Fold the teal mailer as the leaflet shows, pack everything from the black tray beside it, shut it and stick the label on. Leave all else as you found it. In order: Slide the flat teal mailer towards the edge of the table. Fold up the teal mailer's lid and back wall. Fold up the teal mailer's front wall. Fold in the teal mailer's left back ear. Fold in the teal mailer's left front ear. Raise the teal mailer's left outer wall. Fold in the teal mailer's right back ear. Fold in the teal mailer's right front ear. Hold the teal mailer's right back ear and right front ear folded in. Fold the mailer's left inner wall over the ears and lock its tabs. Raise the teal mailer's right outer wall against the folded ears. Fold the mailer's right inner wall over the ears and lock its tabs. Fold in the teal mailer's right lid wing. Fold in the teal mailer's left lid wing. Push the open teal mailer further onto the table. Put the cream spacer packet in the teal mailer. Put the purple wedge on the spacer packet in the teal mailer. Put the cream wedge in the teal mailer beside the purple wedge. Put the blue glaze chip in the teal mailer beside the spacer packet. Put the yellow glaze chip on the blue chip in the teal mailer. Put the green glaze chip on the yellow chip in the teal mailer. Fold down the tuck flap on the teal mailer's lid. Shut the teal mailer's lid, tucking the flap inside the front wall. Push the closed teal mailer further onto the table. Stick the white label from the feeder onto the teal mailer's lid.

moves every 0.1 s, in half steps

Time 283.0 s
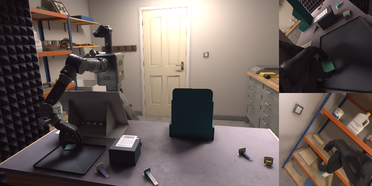C514 R335554748458591494410458487057t515510624i524583626m507583625r490540567l479539559e440536799 L405626479501600500400501492048t515489624i524426626m507426625r490459566l479461560e408525527

Lt500498500i500501500m500501500
Lt501492500i500502499m500502499r500500499l500500499
Lt501486499i499504499m500504498r500500497l501500497
Lt501483498i499506499m500506498
Lr500500497l501499497
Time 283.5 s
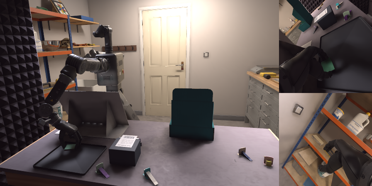C514 R335554748458591494410458487057t515510624i524583626m507583625r490540567l479539559e440536799 L405626479501600500400501492046t515488624i524427625m507427625r490459564l479461558e408525527

Lt501483498i500508499m499507499r500500497l501500497
L501500503
Lr500500497l500500498
hold
Lm500507498r500499497l500500498
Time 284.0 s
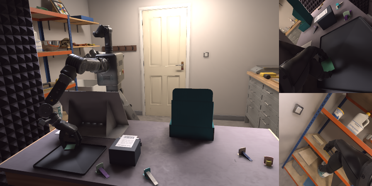C514 R335554748458591494410458487057t515510624i524583626m507583625r490540567l479539559e440536799 L405626479501600500400501492045t515487624i524427625m506427625r490459559l479461554e408525527

hold
Ll500499498
Lr499499498
hold
hold
Lr500499499l500499499
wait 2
L501484503
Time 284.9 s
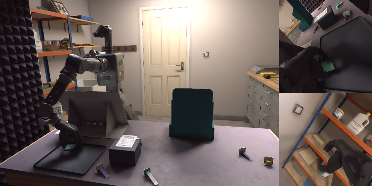C514 R335554748458591494410458487057t515510624i524583626m507583625r490540567l479539559e440536799 L405626479501600500400501492045t515487624i524427625m506427625r490457556l478459551e408525527

L501466503
L499452502e488458510
L498452504
L498468504
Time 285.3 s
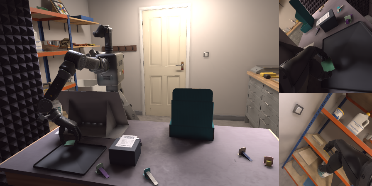C514 R335554748458591494410458486057t515510624i524583626m507583625r490540567l479539559e440536799 L405620479502600500400502492045t515487624i524427626m506427625r490457556l478459551e407519528

hold
hold
hold
hold
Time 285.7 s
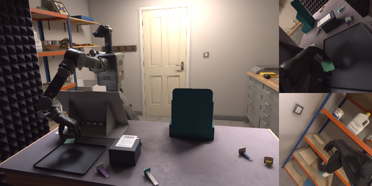C514 R335554748458591494410458486057t515510624i524583626m507583625r490540567l479539559e440536799 L405617479502600500400502492045t515487624i524427626m506427625r490457556l478459551e407518529

L492454503500504500500
L486408502500506500500
L479380503501510498500
L473382504501512498500
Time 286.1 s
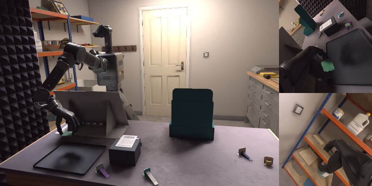C514 R335554748458591494410458486057t515510624i524583626m507583625r490540567l479539559e440536799 L403604479502600500400502496045t515487624i524427626m506427625r490457556l478459551e406507532

L464386504501514498500
L458390503502516496500
L453392503502518496500e488450532
L447394503502522496500
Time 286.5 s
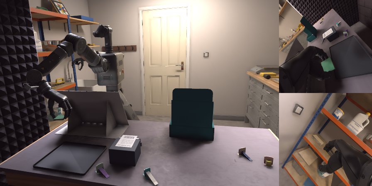C514 R335554748458591494410458486057t515510624i524583626m507583625r490540567l479539559e440536799 L396582479504600501400504507045t515487624i524427626m506427625r490457556l478459551e406496538

L442396504502524496500
L437398504502528496500
L433406504503532499500
L428414504503536499500
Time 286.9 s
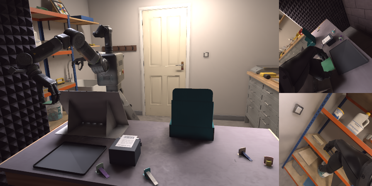C514 R335554748458591494410458486057t515510624i524583626m507583625r490540567l479539559e440536799 L384563480506600501403505526045t515487624i524427626m506427625r490457556l478459551e403489544

L428426504503538499500e476478526
L431440503503540499500
L436452503503540499500
L443464503503538499500
